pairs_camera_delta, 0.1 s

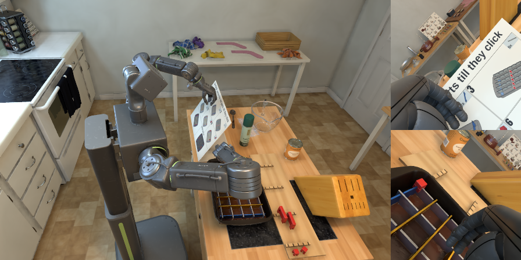R 186 213 1125, -10 76 64, 97 -6 23, 23, tips 12 21 104, 20 57 105, 6 57 105, -8 34 54, -18 33 48. L 74 -144 1298, 3 78 63, -99 -4 11, 9, tips 13 -29 104, 20 -50 106, 5 -50 105, -8 -33 55, -18 -33 50. Base. Camera 1894, 3 -77 -64

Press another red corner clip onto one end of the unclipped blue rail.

R: position x=+44 y=+37 z=-41 rotation rx=-0.1 ry=-3.5 rz=-3.7 grip=-1 thumb thumb_x=+0 thumb_y=-1 thumb_z=+0 index index_x=+0 index_y=-1 index_z=+0 middle middle_x=+0 middle_y=+0 middle_z=+0 ring ring_x=+0 ring_y=+0 ring_z=+1 little little_x=+1 little_y=+0 little_z=+1 | L: position x=+0 y=+0 z=+0 rotation rx=+0.1 ry=-0.1 rz=+0.0 grip=+1 thumb thumb_x=+0 thumb_y=+1 thumb_z=+0 middle middle_x=+0 middle_y=+0 middle_z=+0 ring ring_x=+0 ring_y=+0 ring_z=+0 little little_x=+0 little_y=+0 little_z=-1 | base forward=+0 left=+0 turn_left=+0.0
